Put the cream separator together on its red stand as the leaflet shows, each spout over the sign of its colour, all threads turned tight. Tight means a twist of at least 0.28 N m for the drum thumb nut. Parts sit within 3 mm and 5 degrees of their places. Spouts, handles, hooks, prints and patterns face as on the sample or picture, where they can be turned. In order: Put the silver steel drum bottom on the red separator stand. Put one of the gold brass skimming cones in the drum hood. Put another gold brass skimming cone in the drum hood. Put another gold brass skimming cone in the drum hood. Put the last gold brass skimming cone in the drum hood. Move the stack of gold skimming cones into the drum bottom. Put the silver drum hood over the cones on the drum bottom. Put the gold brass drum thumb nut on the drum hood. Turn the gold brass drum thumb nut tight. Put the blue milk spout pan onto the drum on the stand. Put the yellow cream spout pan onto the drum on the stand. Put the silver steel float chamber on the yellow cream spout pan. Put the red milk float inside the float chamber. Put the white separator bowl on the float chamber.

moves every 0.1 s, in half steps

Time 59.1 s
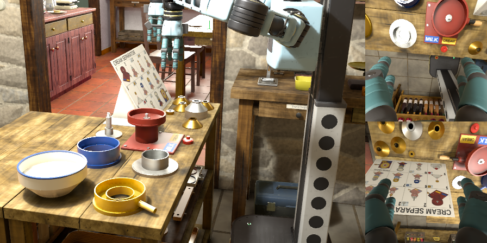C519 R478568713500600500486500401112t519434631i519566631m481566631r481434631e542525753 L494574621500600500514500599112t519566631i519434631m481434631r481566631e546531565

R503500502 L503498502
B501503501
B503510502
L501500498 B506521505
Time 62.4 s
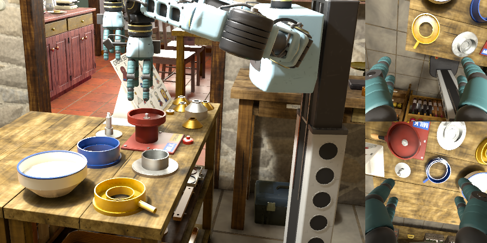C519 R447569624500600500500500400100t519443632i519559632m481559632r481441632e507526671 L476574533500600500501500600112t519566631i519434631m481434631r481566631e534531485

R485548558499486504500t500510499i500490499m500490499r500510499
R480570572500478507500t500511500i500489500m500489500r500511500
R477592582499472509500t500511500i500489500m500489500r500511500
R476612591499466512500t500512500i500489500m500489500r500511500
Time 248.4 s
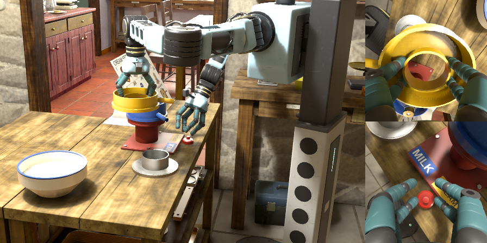C519 R507641644459584464433499574028t518477631i519522631m481522631r481478631e562558723 L467597601499600499402499478063t519540631i519461631m481461631r481541631e500546532

L519440660503458500500
L519452660502460501500
L519464657502462501500
L520484643500468500500
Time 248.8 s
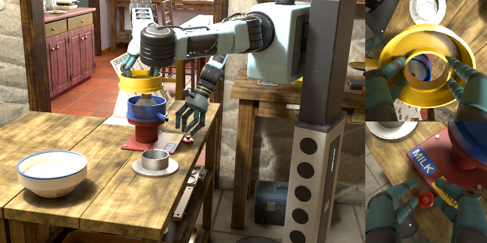C519 R507641644459584464433499574028t518477631i519522631m481522631r481478631e562558723 L469589626500600500410500457063t519540631i519461631m481461631r481541631e485550553

L517504626502474501500
L514526597502480501500
L511544570502484501500
L508548540503488500500
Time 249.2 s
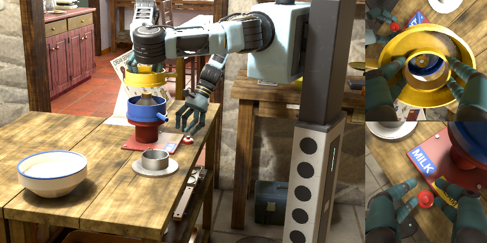C519 R507641644459584464433499574028t518477631i519522631m481522631r481478631e562558723 L471591644500600499416499445063t519540631i519461631m481461631r481541631e480552570

L505546521503492500500
L501530508
L503516502
hold
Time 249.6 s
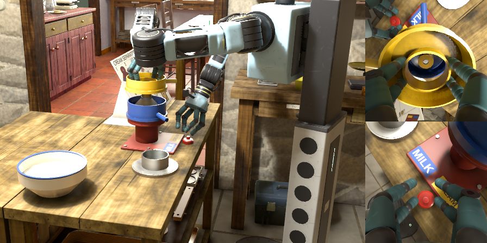C519 R507641644459584464433499574028t518477631i519522631m481522631r481478631e562558723 L471598647500600500418500442063t519540631i519461631m481461631r481541631e480555571

hold
hold
L504502501
L503508502
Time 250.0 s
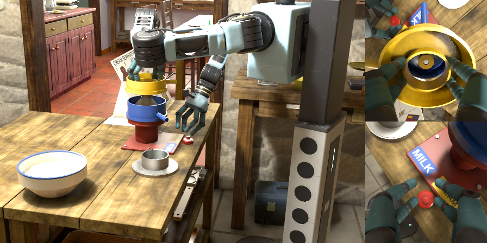C519 R507641644459584464433499574028t518477631i519522631m481522631r481478631e562558723 L471598647500600501418500442063t519540631i519461631m481461631r481541631e480555571

L503520502
L503530502
L504538501
L504542501
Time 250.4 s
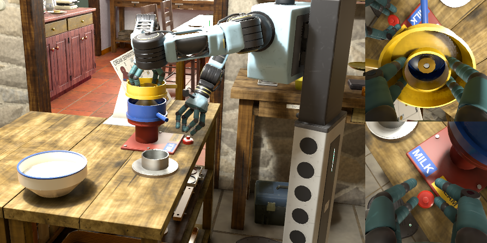C519 R507641644459584464433499574028t518477631i519522631m481522631r481478631e562558723 L472603647500600500418500442063t519540631i519461631m481461631r481541631e480556571

L503538500
L504532498
L503524500
L503516500
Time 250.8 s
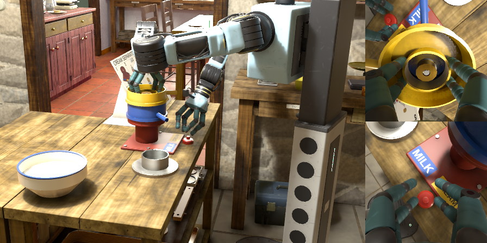C519 R507641644459584464433499574028t518477631i519522631m481522631r481478631e562558723 L472609647500600500418500442063t519540631i519461631m481461631r481541631e481558571

L503510500
L503506500
hold
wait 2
L504500501t500491500i500514499m500514499r500485499
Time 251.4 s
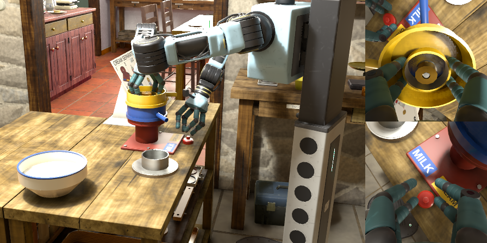C519 R507641644459584464433499574028t518477631i519522631m481522631r481478631e562558723 L472610647500600501418500442063t519540631i519461631m481461631r481541631e481559571

Lt500499500i500499500m500499500r500499500
Lt500502500i500498500m500498500r500502500
Lt500504500i500496500m500496500r500504500
Lt500507500i500493500m500493500r500507500
Lt500507500i500493500m500493500r500507500
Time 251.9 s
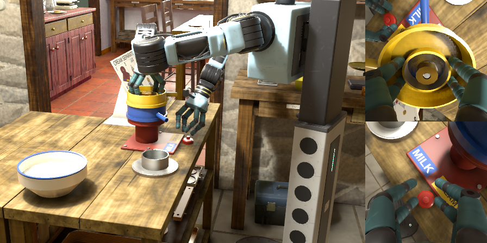C519 R507641644459584464433499574028t518477631i519522631m481522631r481478631e562558723 L472610647500600501418500442072t519545631i519456631m481456631r481545631e481559571

Lt500503500i500496500m500496500r500503500
hold
Lr500499500
L502496501
L502494501
L502490501
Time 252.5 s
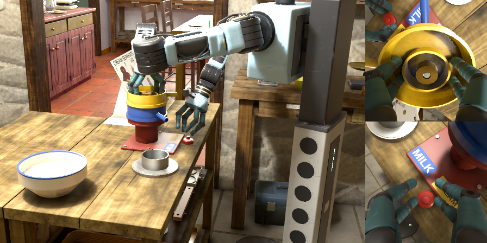C519 R507641644459584464433499574028t518477631i519522631m481522631r481478631e562558723 L472610647500600501418500442079t519548631i519452631m481453631r481548631e481559571

L503480500
L503466500
L503456500
L503450500
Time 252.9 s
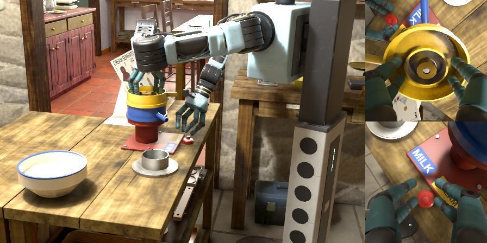C519 R507641644459584464433499574028t518477631i519522631m481522631r481478631e562558723 L472606647500600501418500442079t519548631i519452631m481453631r481548631e481558571

L503456500
hold
hold
L502494501
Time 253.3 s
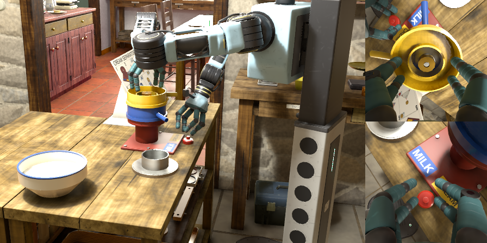C519 R507641644459584464433499574028t518477631i519522631m481522631r481478631e562558723 L472601647500600501418500442079t519548631i519452631m481453631r481548631e480556571

hold
hold
L504488495t500506500i500493500m500493500r500506500
L505476486t500511500i500488500m500488500r500511500
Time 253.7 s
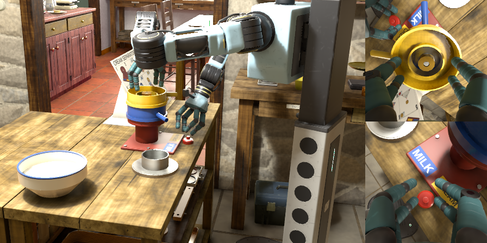C519 R507641644459584464433499574028t518477631i519522631m481522631r481478631e562558723 L472600647500600501418500442085t519551631i519450631m481450632r481550631e480556571

L509468467499502502500
L514468443499504502500
L518478414500508500500
L523494390500510500500i500499500
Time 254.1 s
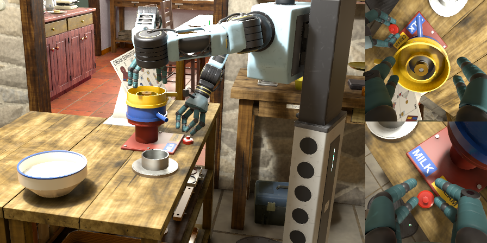C519 R507641644459584464433500574028t518477631i519522631m481522631r481478631e562558723 L473596639499600501417500444101t519559631i519441631m481441631r481558631e481554564

L527520368498512499500
L528544360498512499500
L529568358498514499500
L529588365498514499500
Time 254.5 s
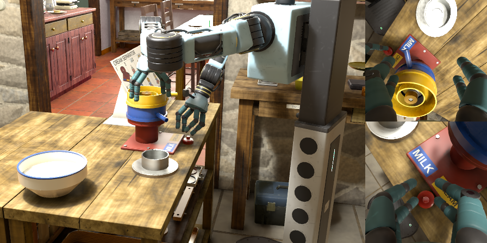C519 R507641644459584464433499574028t518477631i519522631m481522631r481478631e562558723 L477603615499600501413500450102t519559631i519441631m481441631r481559631e491551543

L527604378498516499500
L525616392497516500500
L520618408497514500500
L518616421497512500500
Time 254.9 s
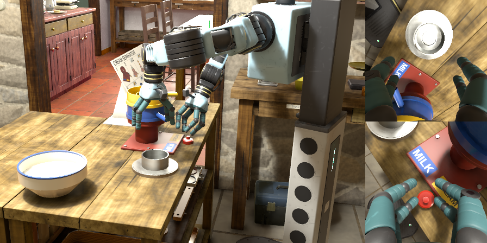C519 R507641644459584464433499574028t518477631i519522631m481522631r481478631e562558723 L480621598500600500409500458102t519559631i519441631m481441631r481559631e503547529

L515602439
L511588454500508500500
L508568469
L505548479
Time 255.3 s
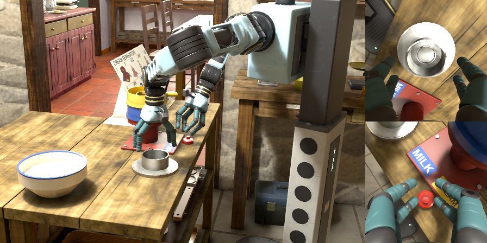C519 R507641644459584464433499574028t518477631i519522631m481522631r481478631e562558723 L482636591500600500408500461102t519559631i519441631m481441631r481559631e506546527

L505528489499502502500
hold
hold
L503500500
hold
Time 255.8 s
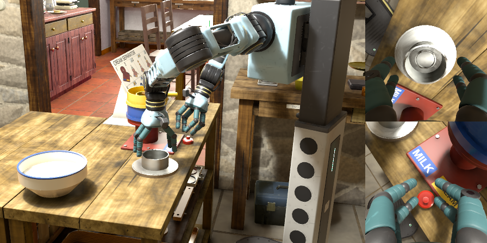C519 R507641644459584464433499574028t518477631i519522631m481522631r481478631e562558723 L482638590500600500407500462102t519559631i519441631m481441631r481559631e506547527

hold
L502512501t500495500i500504500m500504500r500496500
L503526502501500498500
L503536502i500504500r500496500
L503534502t500496500i500504500m500504500r500496500
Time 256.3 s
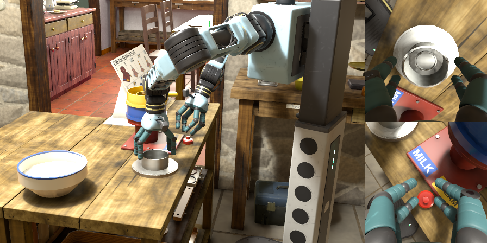C519 R507641644459584464433499574028t518477631i519522631m481522631r481478631e562558723 L482642590500600500407500462093t519554631i519444631m481444632r481555632e505548528

L502526501t500496500i500504500r500496500
L503516502t500496500i500504500m500504500r500496500
Lt500496500i500504500m500504500r500496500
Lt500495500i500504500r500496500
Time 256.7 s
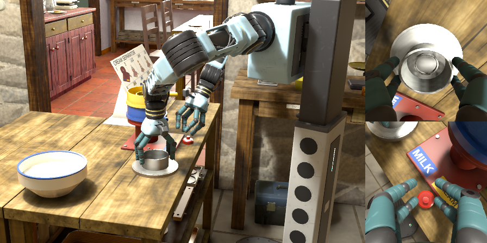C519 R507641644459584464433499574028t518477631i519522631m481522631r481478631e562558723 L482645590501600500407501462085t519550631i519449631m481448632r481551631e504550529

Lt500495500i500504500m500504500r500496500
Lt500495500i500504500m500504500r500496500
L503500500t500501500i500504500r500496500
Li500499500m500499500r500496500
Li500499500r500496500
Lt500492500i500510500m500510500r500490500
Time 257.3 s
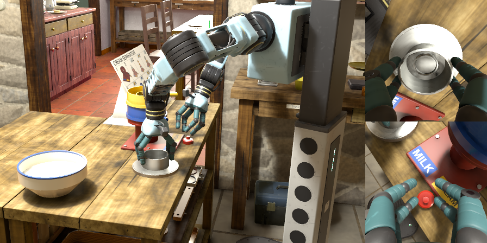C519 R507641644459584464433499574028t518477631i519522631m481522631r481478631e562558723 L482646590500600500407500462080t519548631i519451631m481451631r481546631e504550529

L502498501t500484499i500523499m500523499r500479499
L502494501t500478498i500533497m500532497r500470496
L502490501r500470496
L502482501
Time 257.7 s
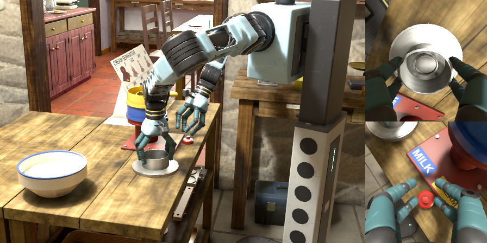C519 R507641644459584464433499574028t518477631i519522631m481522631r481478631e562558723 L482645590501600500407501462073t519543631i519454631m481454631r481544631e504550529

L503468500r500470496
L503450500
L503424502
L501402506
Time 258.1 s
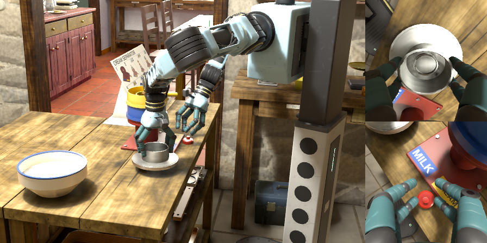C519 R507641644459584464433499574028t518477631i519522631m481522631r481478631e562558723 L482637590500600500408500462073t520543631i519454631m481454631r481544631e506547527

L500378510e525474479
L498358516e525480483
L497344528e514490491
L496338539
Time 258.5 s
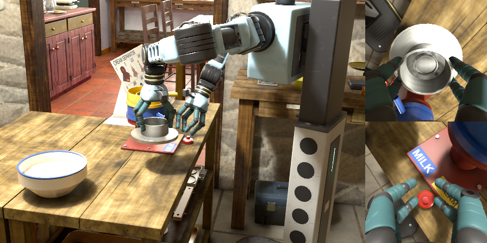C519 R507641644459584464433499574028t518477631i519522631m481522631r481478631e562558723 L481615593500600500408500462073t520543631i519454631m481454631r481544631e510543524

L493346557
L490360575
L485384595
L482410613
